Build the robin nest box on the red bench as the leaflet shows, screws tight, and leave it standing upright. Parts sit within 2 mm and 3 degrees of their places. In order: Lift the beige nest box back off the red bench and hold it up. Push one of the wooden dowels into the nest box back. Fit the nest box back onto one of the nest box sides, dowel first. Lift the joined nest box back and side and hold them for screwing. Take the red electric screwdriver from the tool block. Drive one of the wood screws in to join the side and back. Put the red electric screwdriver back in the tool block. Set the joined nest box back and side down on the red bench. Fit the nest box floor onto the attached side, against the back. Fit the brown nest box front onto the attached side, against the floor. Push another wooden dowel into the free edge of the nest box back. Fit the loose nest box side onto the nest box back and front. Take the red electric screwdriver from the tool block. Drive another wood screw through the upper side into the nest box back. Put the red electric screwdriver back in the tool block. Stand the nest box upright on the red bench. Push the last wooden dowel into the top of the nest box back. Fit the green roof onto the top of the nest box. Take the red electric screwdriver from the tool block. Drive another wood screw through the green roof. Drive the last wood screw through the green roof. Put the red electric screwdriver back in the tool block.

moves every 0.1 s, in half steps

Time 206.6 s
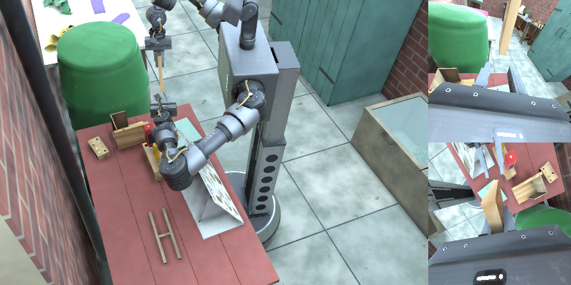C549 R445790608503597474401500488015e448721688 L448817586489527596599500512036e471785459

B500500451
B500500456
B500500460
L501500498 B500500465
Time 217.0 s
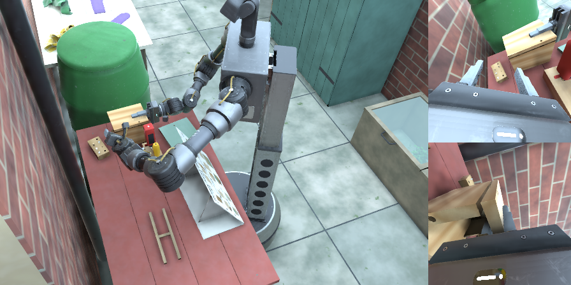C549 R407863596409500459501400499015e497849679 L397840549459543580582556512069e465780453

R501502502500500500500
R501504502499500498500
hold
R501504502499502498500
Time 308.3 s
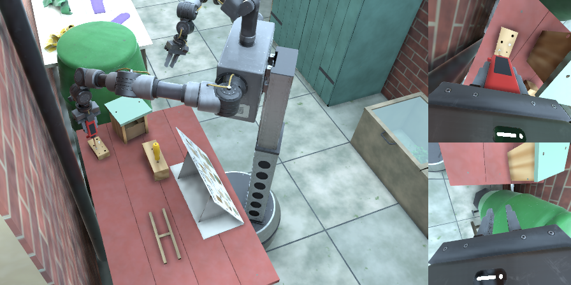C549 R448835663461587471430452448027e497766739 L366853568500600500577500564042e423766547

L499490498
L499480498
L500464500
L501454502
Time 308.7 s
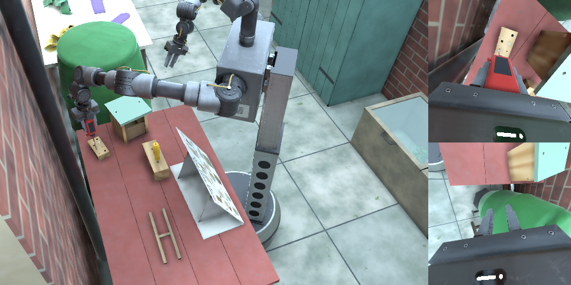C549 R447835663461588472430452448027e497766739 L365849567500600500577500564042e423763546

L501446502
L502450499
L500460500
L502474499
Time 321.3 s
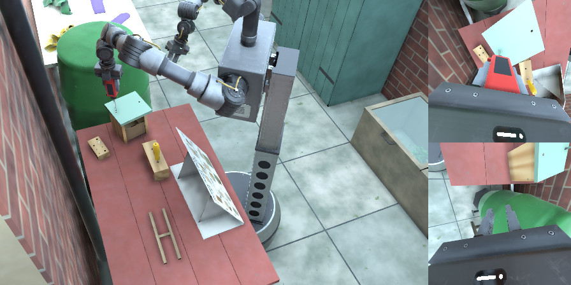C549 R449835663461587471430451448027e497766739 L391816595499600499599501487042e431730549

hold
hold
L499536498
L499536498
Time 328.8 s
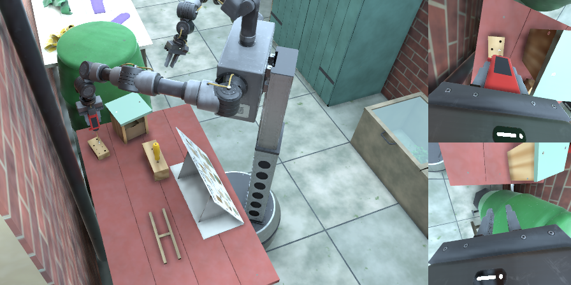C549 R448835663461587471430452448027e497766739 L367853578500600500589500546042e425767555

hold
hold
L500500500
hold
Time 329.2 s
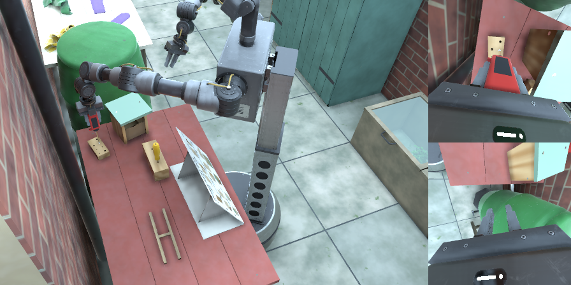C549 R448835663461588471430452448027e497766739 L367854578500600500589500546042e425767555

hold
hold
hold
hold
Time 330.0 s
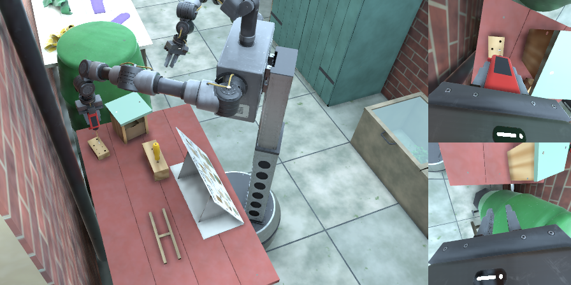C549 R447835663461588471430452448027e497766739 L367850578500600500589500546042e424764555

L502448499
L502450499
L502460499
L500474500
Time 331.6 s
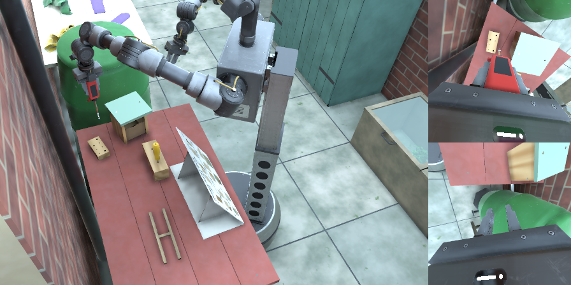C549 R448835663461588471430452448027e497766739 L374806583500600500579500561042e431733554

L578454555499482498500e526436481
L597484568500482500500e517456477
L608502576502482499500e515466485
L609506577502484499500e513476502
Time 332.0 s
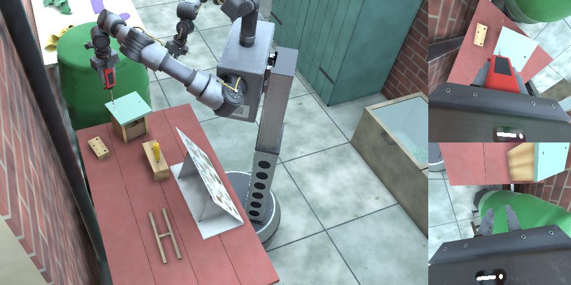C549 R448835663461588471430452448027e497766739 L392802596500600499571501571042e435723550

L610506576501484497500e510484515
L605506575499484498500e513488525
L583504560500486500500e517486527
L560504543500492500500e514490522
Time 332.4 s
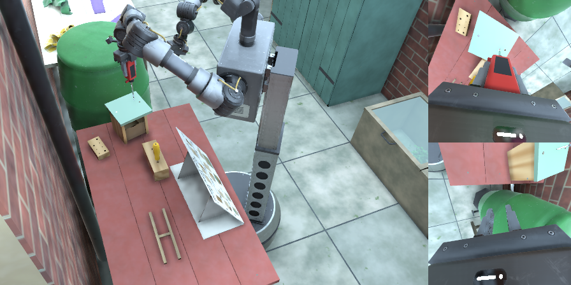C549 R448835663461587471430452448027e497766739 L412803610500600499563501578042e437719555

L529500520502496499500e506496511
L510498506e502498504
hold
hold
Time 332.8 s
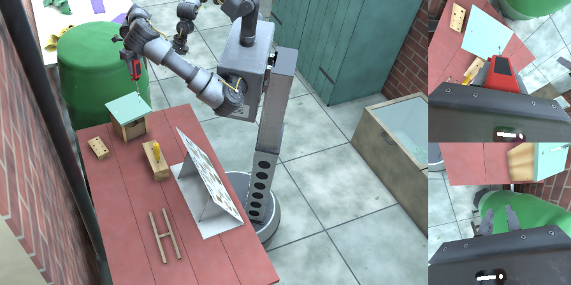C549 R448835663461588472430452448027e497766739 L416803613500600500561500579042e438719556

hold
L503514501
L502528499
L501524497
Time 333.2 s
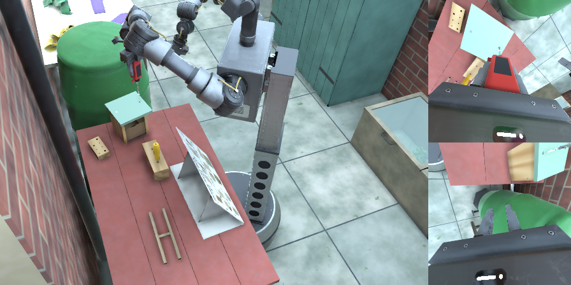C549 R448835663461587471430452448027e497766739 L416806613500600500561500579042e437721556

hold
hold
hold
hold
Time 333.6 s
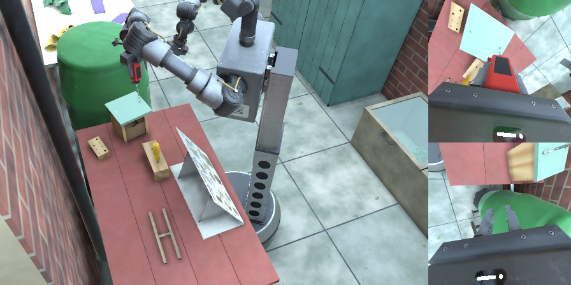C549 R448835663461588471430452448027e497766739 L416808613500600500561500579042e437722556

hold
L500498500
hold
L500500500
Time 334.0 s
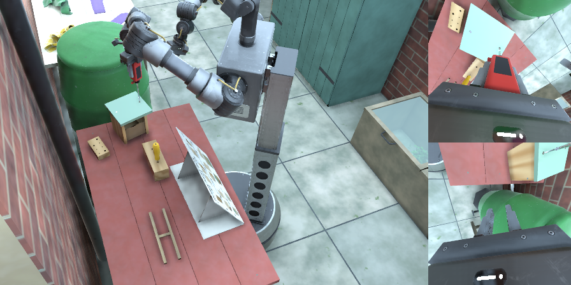C549 R448835663461588471430452448027e497766739 L416808613500600500561500579042e437721556

hold
L502502499
L502504499
L500508500
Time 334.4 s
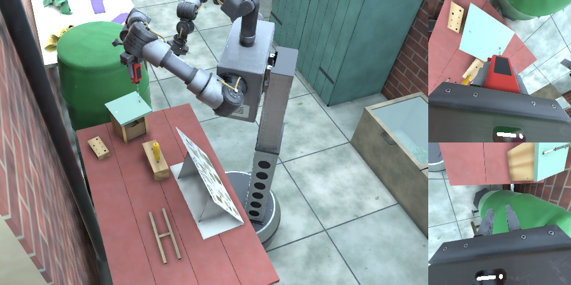C549 R448835663461587471430452448027e497766739 L416809613500600500561500579042e436722556

L500508500
hold
L502502499
hold
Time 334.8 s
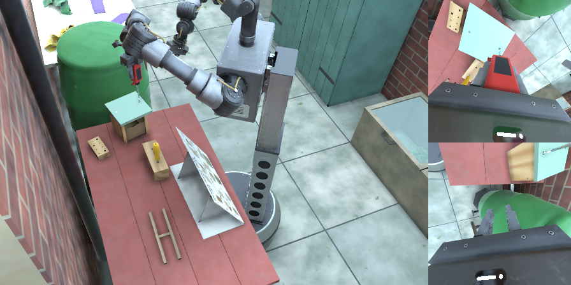C549 R448835663461588471430452448027e497766739 L416810613500600500561500579042e436723556

hold
hold
L501506502
L504514503498500501500
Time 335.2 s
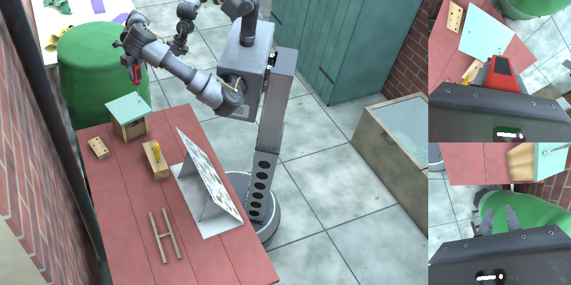C549 R448835663461588471430452448027e497766739 L416811613500600500561500579042e436723556

L504514503
L503510501
hold
hold
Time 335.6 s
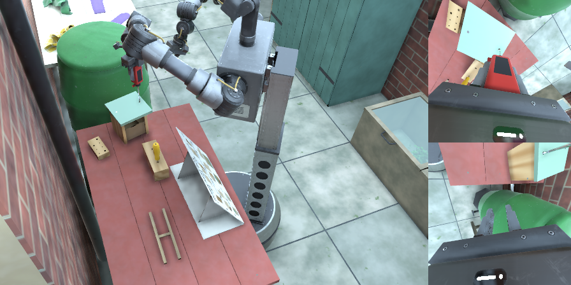C549 R448835663461587471430452448027e497766739 L416813614500600499561501579042e435725557

L498504496
hold
L498504496
L499506498
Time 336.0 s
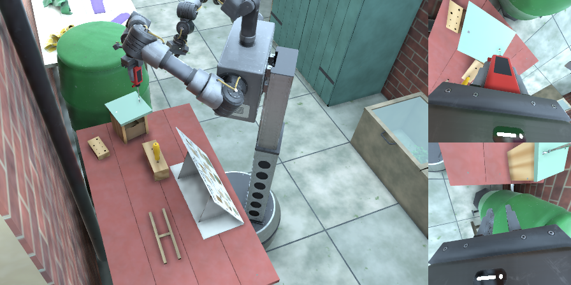C549 R448835663461587472430452448027e497766739 L416813613500600499561501579042e435725557

hold
L499506498
hold
hold
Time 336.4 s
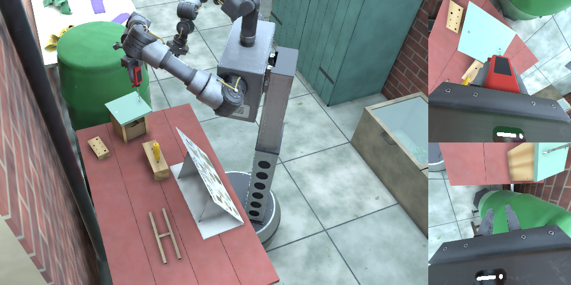C549 R448835663461587471430452448027e497766739 L416813613500600499561501579042e435725557

hold
L499502498
L500498500
L500496500
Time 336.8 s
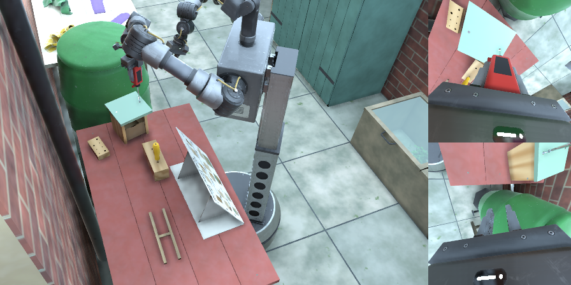C549 R448835663461587471430452448027e497766739 L416813613500600499561500579042e435725556

L500494500
L500494500502500499500
hold
hold
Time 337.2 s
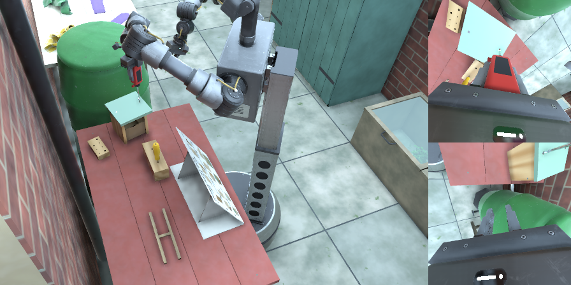C549 R448835663461588471430452448027e497766739 L416813613501600500561500579042e435725556

L500496500
hold
L501496502
hold
L504498503
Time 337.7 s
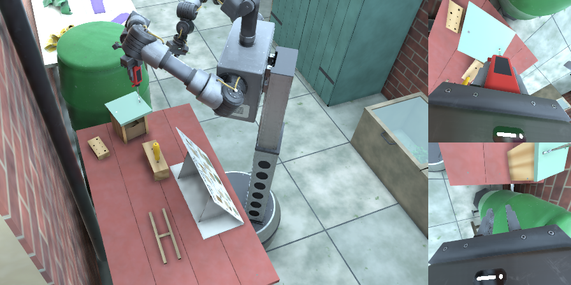C549 R448835663461588471430452448027e497766739 L416812613501600500561500579042e435725557

hold
L502498504
L502498504
hold
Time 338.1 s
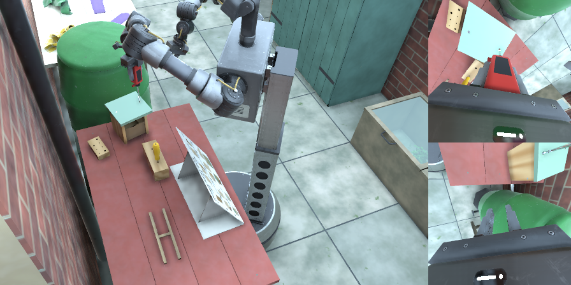C549 R448835663461588472430452448027e497766739 L416812613500600499561501579042e436725557

L504500503
L503504501
hold
L500502500
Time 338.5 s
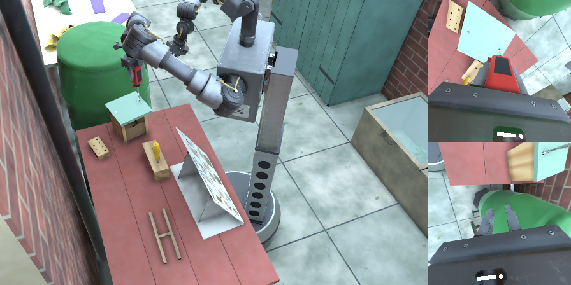C549 R448835663461588472430452448027e497766739 L416813613500600499561501579042e435725557

hold
L499502498
L499504498
L499504498
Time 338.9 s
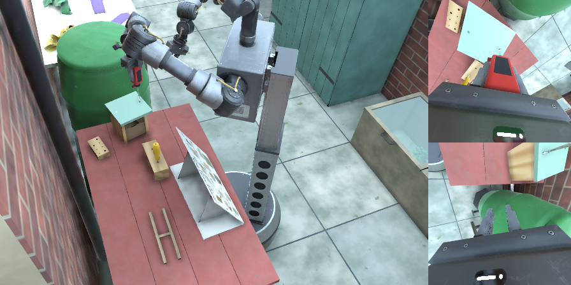C549 R448835663461587471430452448027e497766739 L416813613500600500561500579042e435725557

L499504498
L497506499
hold
hold
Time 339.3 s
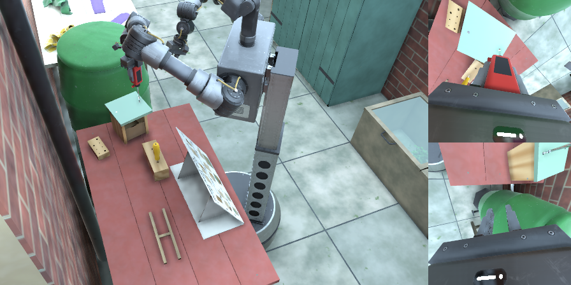C549 R448835663461587472430452448027e497766739 L416813613501600500561500579042e435725556

hold
L499506498
L499512498
L500518500
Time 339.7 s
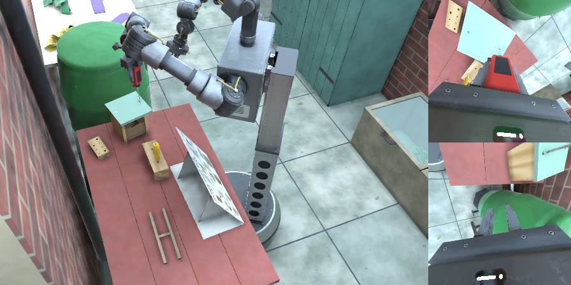C549 R448835663461587472430452448027e497766739 L416813613501600500561500579042e435725556

L500522500
L499526498
L497530499
L497532499
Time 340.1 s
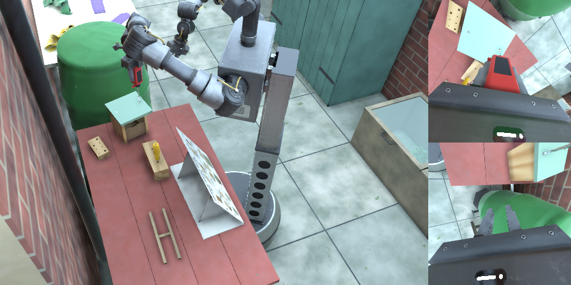C549 R448835663461587472430451448027e497766739 L416813613500600500561500579042e435725556

hold
L497532499
L496532500
L496534500
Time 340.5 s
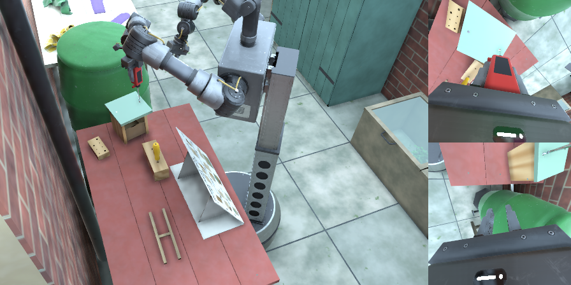C549 R448835662461587472430451448027e497766739 L416814613500600500561500580042e435726556

hold
L497532499
L497532499
L497532499
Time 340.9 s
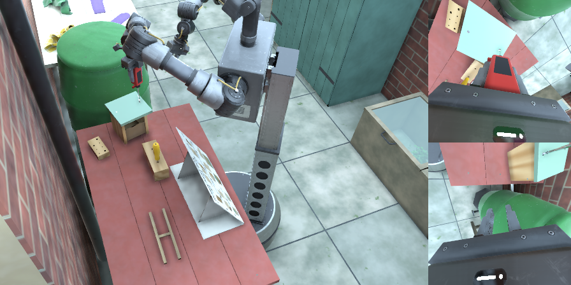C549 R448835663461587472430451448027e497766739 L416814613500600500560500580042e434726556

L497532499
L497534499
hold
hold
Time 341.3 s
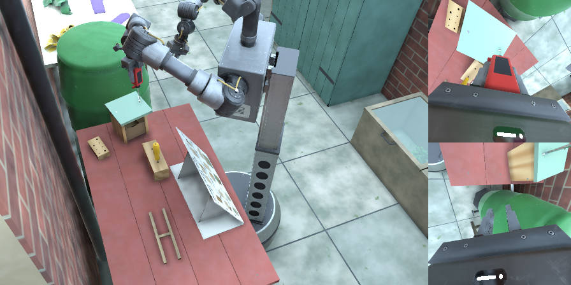C549 R449835663461587472430451448027e497766739 L416814613500600500560500580042e434726556

hold
L496534500
hold
hold
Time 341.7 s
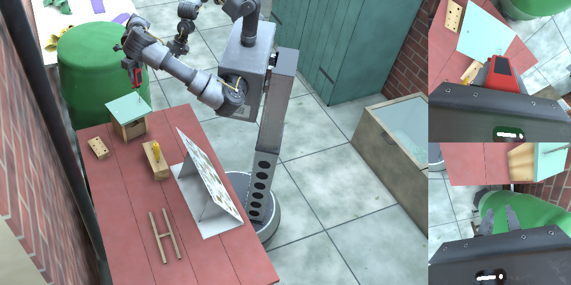C549 R448835663461587472430451448027e497766739 L416815613500600500560500580042e434727557

L497532499
L497534499
hold
hold
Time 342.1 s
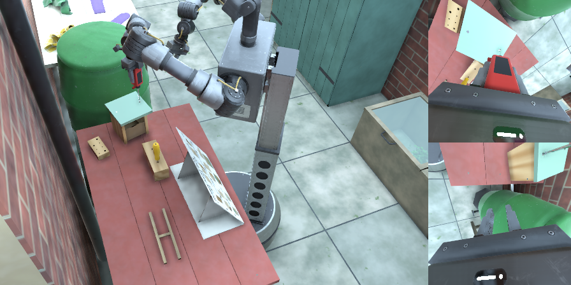C549 R448835663461587472430451448027e497766739 L416815613500600500560500580042e434727556

L497534499
hold
hold
hold
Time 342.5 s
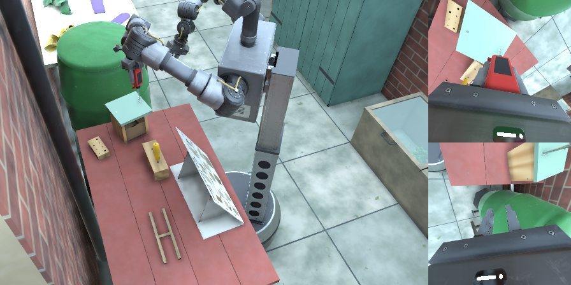C549 R448835663461587472430451448027e497766739 L416815613500600500560500580042e434727556

L497534499
hold
hold
L496534500
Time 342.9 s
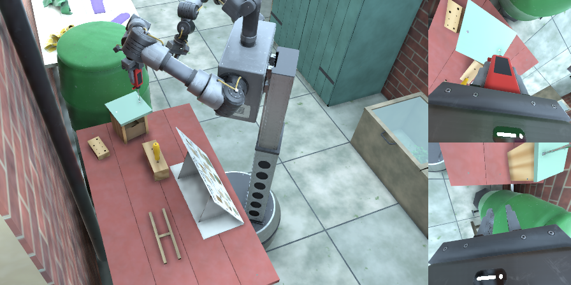C549 R448835663461587472430451448027e497766739 L416816613500600500560500580042e434727556

hold
hold
L497534499
hold
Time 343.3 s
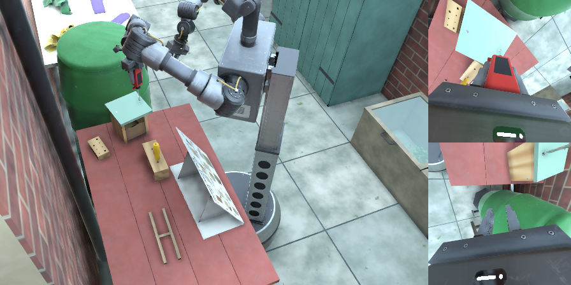C549 R448835663461587472430451448027e497766739 L416816613500600500560500580042e434728557

hold
hold
L497534499
hold
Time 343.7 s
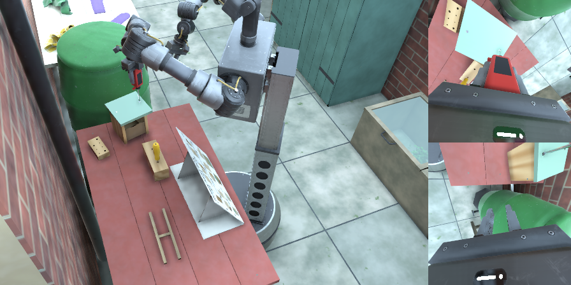C549 R448835663461587472430451448027e497766739 L416816613500600500560500580042e434728556

hold
L497534499
hold
hold
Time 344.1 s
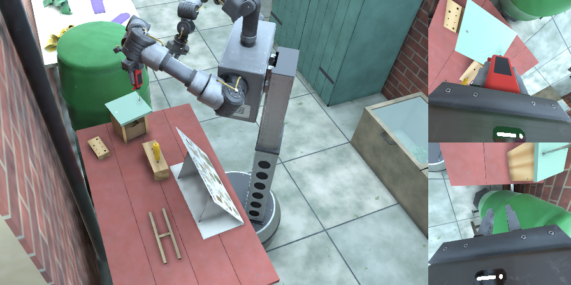C549 R448835663461587472430451448027e497766739 L416817613500600500560500580042e434728556

L497534499
hold
hold
L497534499
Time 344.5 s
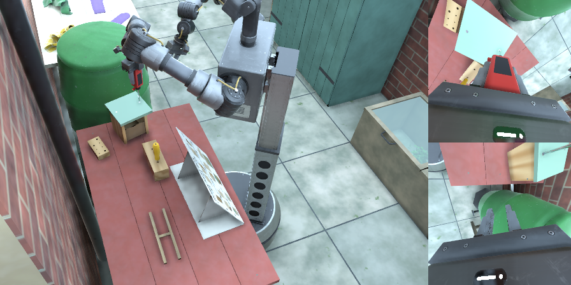C549 R448835663461587472430451448027e497766739 L416817613500600500560500580042e433728556

hold
L497534499
hold
hold
L497534499
hold
L497536499
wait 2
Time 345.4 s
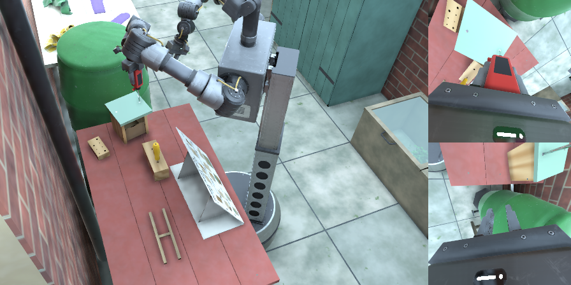C549 R449835662461587472430451448027e497766739 L416817613500600500559500581042e433728556

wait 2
L496504500
L496476500
L497460499
L500456500
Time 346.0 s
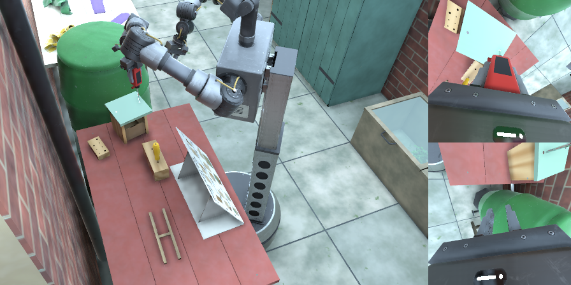C549 R447835663461588471430452448027e497766739 L415814613501600500561499579042e435726556

L505472497
hold
hold
hold
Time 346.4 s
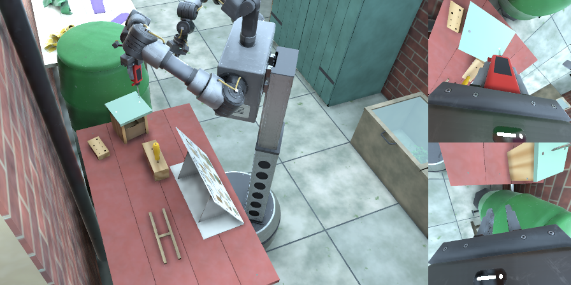C549 R448835663461587472430452448027e497766739 L416810613500600500561500579042e435724556

hold
hold
hold
hold
